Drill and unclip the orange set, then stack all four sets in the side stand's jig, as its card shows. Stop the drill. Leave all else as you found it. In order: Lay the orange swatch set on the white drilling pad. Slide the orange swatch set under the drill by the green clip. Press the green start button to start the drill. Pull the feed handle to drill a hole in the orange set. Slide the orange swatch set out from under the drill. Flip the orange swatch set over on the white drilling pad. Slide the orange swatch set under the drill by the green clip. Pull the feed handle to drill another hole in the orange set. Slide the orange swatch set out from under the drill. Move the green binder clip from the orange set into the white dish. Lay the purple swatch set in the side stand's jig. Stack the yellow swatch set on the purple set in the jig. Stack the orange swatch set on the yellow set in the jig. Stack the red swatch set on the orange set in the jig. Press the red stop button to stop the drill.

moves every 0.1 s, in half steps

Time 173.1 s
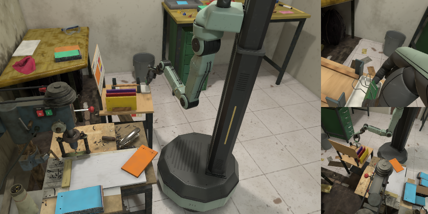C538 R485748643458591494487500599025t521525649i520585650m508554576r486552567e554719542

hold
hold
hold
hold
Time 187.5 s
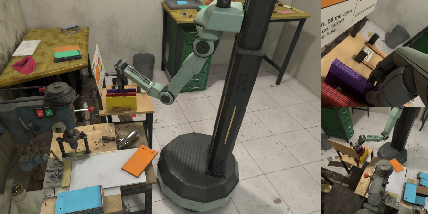C538 R440741598501599490488510599007t520543648i531570649m507570649r487549571e521710543

R502474499t503524491r500501497
R500454500t503523491i497488496m499488495
R500432503497502500500i498488496r500501498
R500426523494502499500t502522492m499489495r500502499
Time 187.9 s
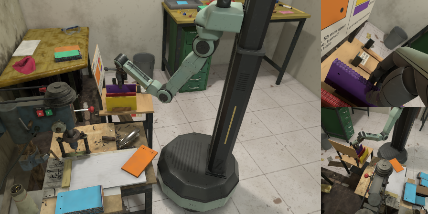C538 R440729598501599489489511599007t520543648i531570650m507570650r487551568e518708544

R499438567489500496500t502521492
R500454604481500492500
R500462620478500492500
R501470618481500492500
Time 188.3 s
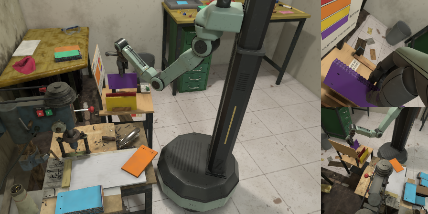C538 R440719620506597475489525596008t520543648i531570650m508570650r487552568e509697560

R503480607485502491500
R501492593487502490500
R501500570493500491500
R500504546499500493500
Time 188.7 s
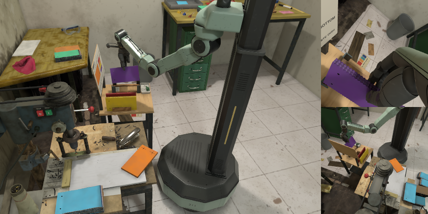C538 R441717637512593466492535593008t520543648i531570650m508570650r487552568e503683577

R499504518t502520493i498489496
hold
hold
hold
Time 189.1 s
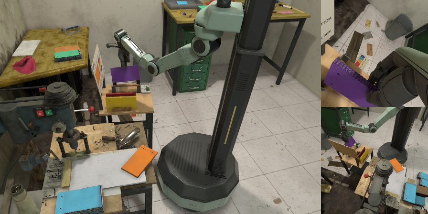C538 R442718640514593467493534594008t520543648i531570650m508570650r487552568e502681578

hold
hold
hold
hold
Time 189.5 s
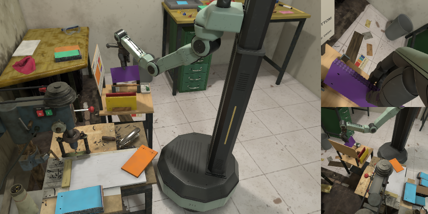C538 R441718640514593467493534594008t520543648i531570650m508570650r487552568e502682578

hold
hold
hold
hold
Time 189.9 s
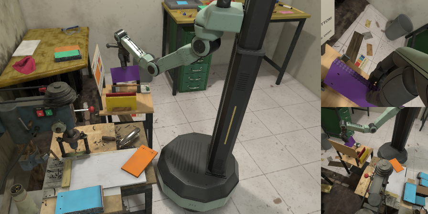C538 R441718640514594467493534594008t520543648i531570650m508570650r487552568e502682577

hold
hold
hold
hold
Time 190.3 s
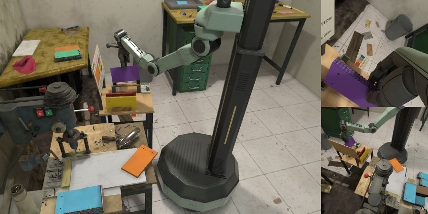C538 R441718640514593467493534594008t520543648i531570650m508570650r487552568e502682577

hold
hold
hold
hold
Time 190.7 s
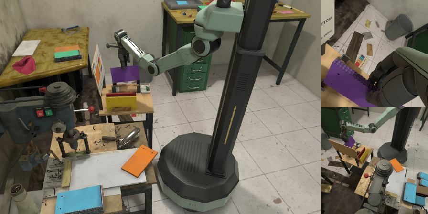C538 R441718640514593467493534594008t520543648i531570650m508570650r487552568e502682577

hold
R500508500496498498500
R499518498493498498500
R499522498
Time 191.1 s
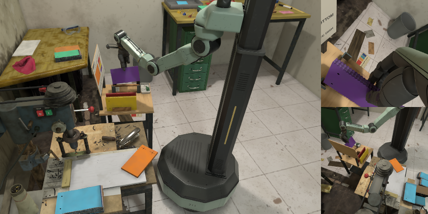C538 R441721639515592464492537593008t520543648i531570650m508570650r487552568e502681578

R499522498
R496518498498500501500
R494512499500500503500
R500510500499500506500
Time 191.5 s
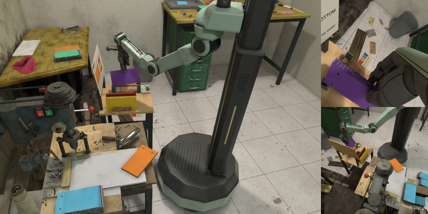C538 R440724639514592464492537592008t520543648i531570650m508570650r487552568e502681578

R504510499499500508500
R511510501499500511500
R514512502498500514500
R512518496
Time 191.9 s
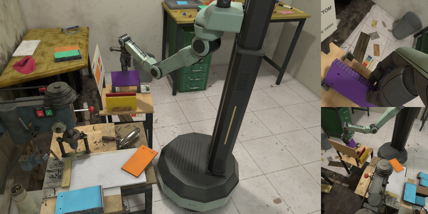C538 R442727639506593463488537592008t520543648i531570650m508570650r487552568e507687577

R508524494500500503500
R503526495
R502526499
R500526500
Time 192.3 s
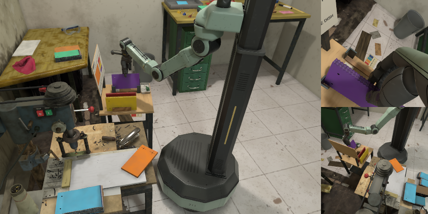C538 R443733638505593463488537592008t520543648i531570650m508570650r487552568e509689575

R500526500
R502526496
R501524492
R501516492
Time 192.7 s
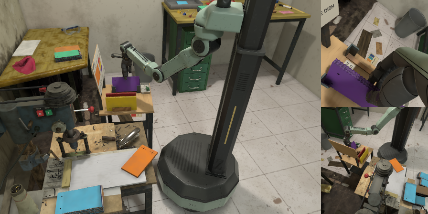C538 R443739637505593463488537592008t520543648i531570650m508570650r487552568e510691574

R502506493
hold
hold
hold
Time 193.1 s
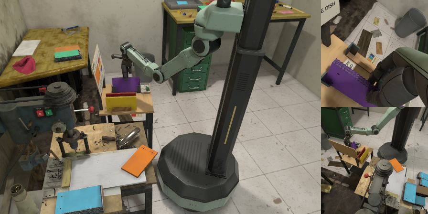C538 R443739637505593463488537592008t520543648i531570650m508570650r487552568e511692573

hold
hold
hold
hold
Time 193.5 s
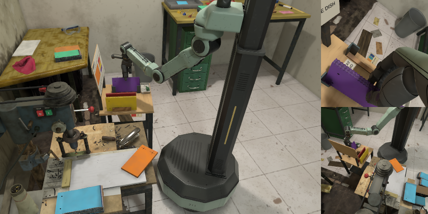C538 R443739636505593463488537592008t520543648i531570650m508570650r487552568e511692573

hold
hold
hold
hold
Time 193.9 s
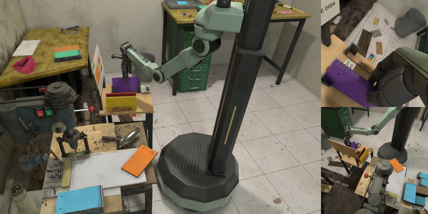C538 R443739636505593463488537592008t520543648i531570650m508570650r487552568e511692573

hold
hold
hold
R499502508t501512497i499493498m500493497
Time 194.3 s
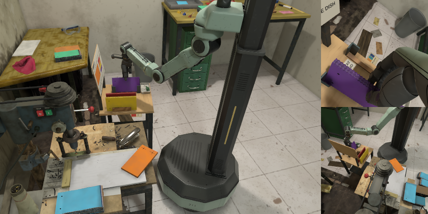C538 R443739637505593463488537592008t520543648i531570650m508570650r487552568e511692573

R498504517t500502500i500499500m500499500
R498506520t500500499i500501500m500501500
R499510518t500500499
R498512517498502501500t500499499i500501499m500500499
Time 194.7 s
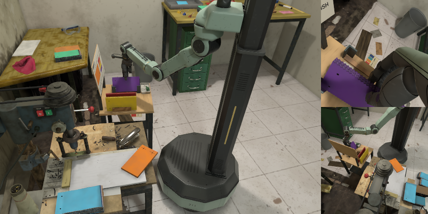C538 R443741641505593463488538592012t520541648i531572650m508571650r487552568e510689576

R496514518t500499500m500501499
R498520520t500496500i500504500m500504500
R498524520t500492500i500508500m500509500r500498505
R497524515t500489500i500510500m500511500r500499506
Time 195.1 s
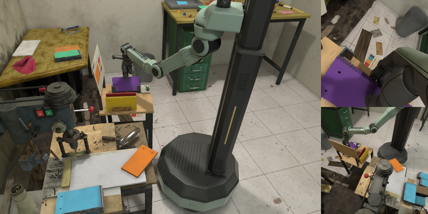C538 R442746645505592462489538592024t519535648i531578650m508578650r487551571e509686579

R499526511t500489500i500510500m500510500r500499506
R499530508t500490500i499512500m500509500r500499506
R499532506t500492500i499511500m500507500r500498505
R500530503i499509500r500498504
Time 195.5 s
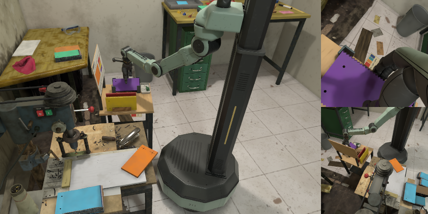C538 R442753647505592462489538592050t519523648i530593650m508590650r487549578e508685580

R500526500
R500522500i500501500
R500518500i501498500
R498512504500500500500i501497500
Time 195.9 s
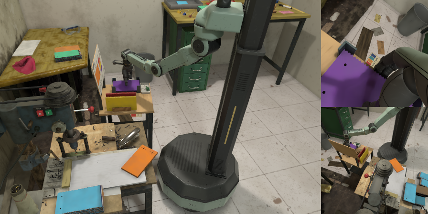C538 R442758647505592462489538592053t519521648i531595650m508591650r487548579e508684580

R497508510497500500500i500497500
R500504513i500497500
R500502513i500498500
R497504512i500499500
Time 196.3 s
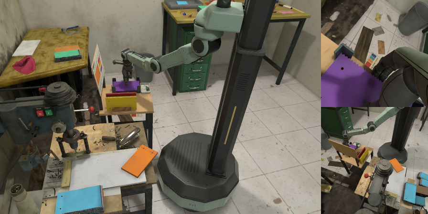C538 R442759650505592461489540591051t519521648i531591650m508591650r487548579e506680584

R499506511
R499506511
R499506511
R498500514
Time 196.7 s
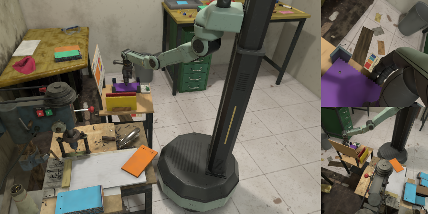C538 R441760652505592461489540591051t519521648i531591650m508591650r487548579e505676587

R500496513
R499484511
R498468507
R498446501
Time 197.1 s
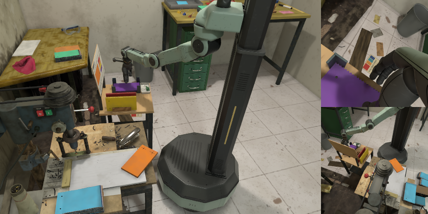C538 R441755654505592461489539591051t519521648i531591650m508591650r487548579e504673588

R500434497
R500454497
hold
hold
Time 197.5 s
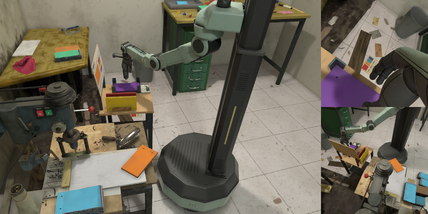C538 R441747654505592461489539591051t519521648i531591650m508591650r487548579e505677586

hold
hold
hold
hold
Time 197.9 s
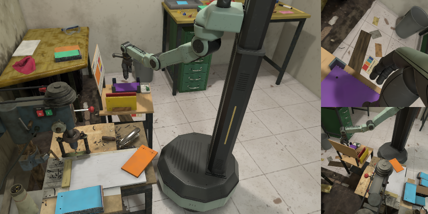C538 R441747654505592461489539591051t519521648i531591650m508591650r487548579e505676587

hold
hold
hold
hold
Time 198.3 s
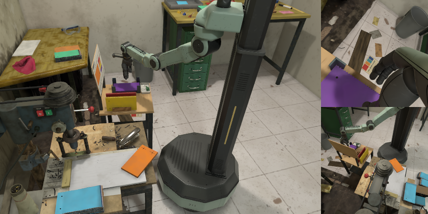C538 R441747654505592461489539591051t519521648i531591650m508591650r487548579e505676587

hold
hold
hold
hold
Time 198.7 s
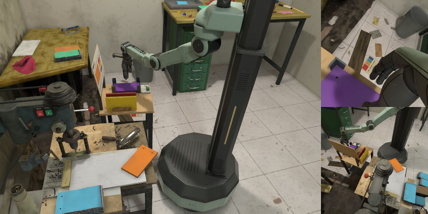C538 R441747654505592461489539591051t519521648i531591650m508591650r487548579e505676587

hold
hold
hold
hold
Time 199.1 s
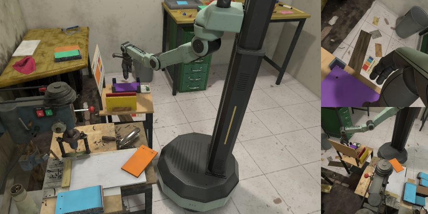C538 R441747654505592461489539591051t519521648i531591650m508591650r487548579e505676587

hold
hold
hold
hold
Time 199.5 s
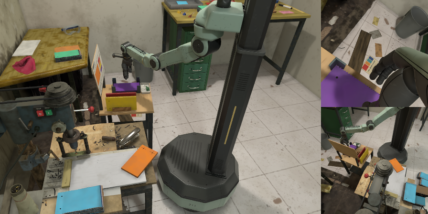C538 R441747654505592461489539591051t519521648i531591650m508591650r487548579e505676587

hold
hold
hold
hold
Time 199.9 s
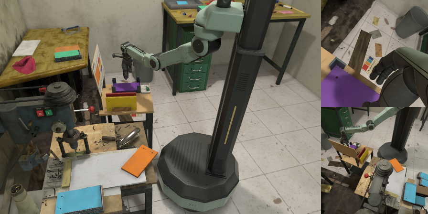C538 R441747654505592461489539591051t519521648i531591650m508591650r487548579e505676587

hold
hold
hold
hold
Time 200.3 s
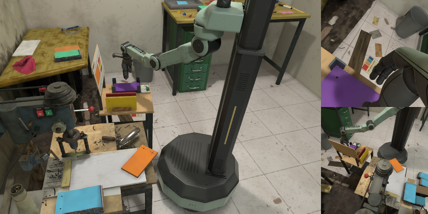C538 R441747654505592461489539591051t519521648i531591650m508591650r487548579e505676587

hold
hold
hold
R499478488506500501500t500503500i500497500m500497500
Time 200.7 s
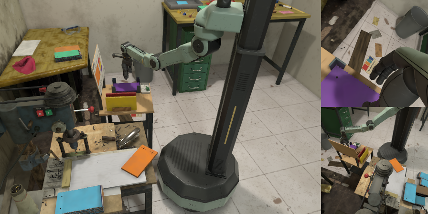C538 R441746654505592461489539591050t519521648i531591650m508591650r487548579e505676587

R499458476510502500500t500506500i500494500m500493500
R502456463511502501500t500509500i500491500m500490500
R503460455510500503500t500509500i500496500m500495500
R505464448508500501500t500502500i500496500m500495500
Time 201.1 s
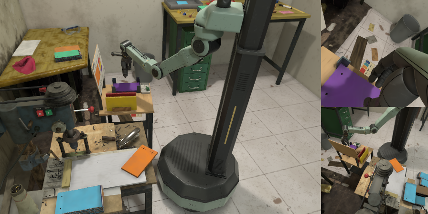C538 R441737646503595470489530595032t519531648i531583650m508582650r487548579e509687578

R504464444510500503500t500502500i500496500
R505466432509502505500t500499500i500499500m499500500
R507470418509502505500t500504499i500499499m500498499
R511474407508502507500t500500501i500499500m500499500
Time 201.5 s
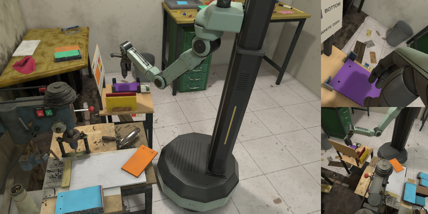C538 R442730630498598478489521597028t519532648i531580649m508579649r487548579e513698566

R514474395509502508500t500499500i500501500m501500500
R514476385507500509500t501507499i500497500m500496499r500500498
R515476379506500511500t500501500i500500501m500500501r500500501
R518478377507502512500t500503500i500499500m500499500r500500501
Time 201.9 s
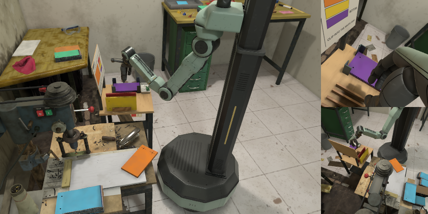C538 R445724605489598486489513599025t520535648i531579650m508578650r487548579e521708550

R520478376507502512500t500509498i499495499m500496499r500501498
R519478378507500512500t500499501i500499500m500501500r500501500
R517480385506500511500i500501500r500500501
R514484401503500510500
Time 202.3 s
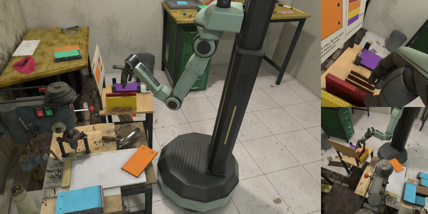C538 R448719580480598493489505599025t520535649i530578650m508578650r487549580e531715536

R511488426502498509500
R509494453501498504500t500499500
R503498478
R499500493
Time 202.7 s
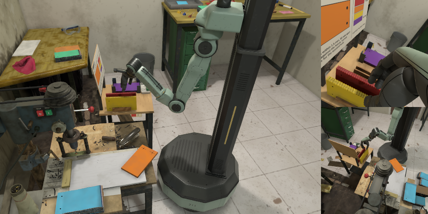C538 R449718571477597494489503599026t520533649i530579649m508579650r487548580e535716531

hold
hold
hold
hold
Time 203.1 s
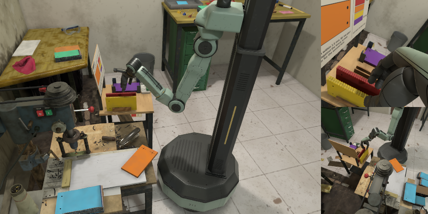C538 R449718571477597494488504599026t520533649i530579649m508579650r487548580e535716531

hold
hold
hold
hold
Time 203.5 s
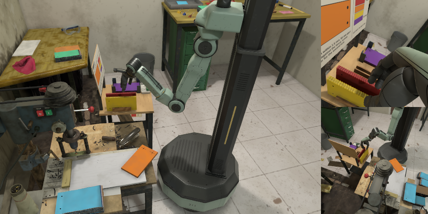C538 R449718571477597494488504599026t520533649i530579649m508579650r487548580e535716531

R490522500515502493500
R478546502529502485500
R472564499537502479500
R470570501541504478500
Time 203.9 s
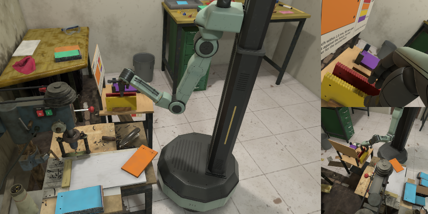C538 R445729572490598515489484598027t520533649i530579649m508579650r487549580e535716528

R477564500532502483500
R487552500518500491500
R496538501
R500530500
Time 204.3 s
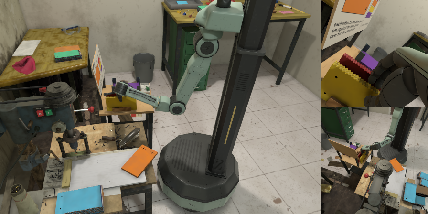C538 R442739573497596527488473595027t520533649i530579649m508579650r487548580e534716526

R500518500
hold
hold
hold
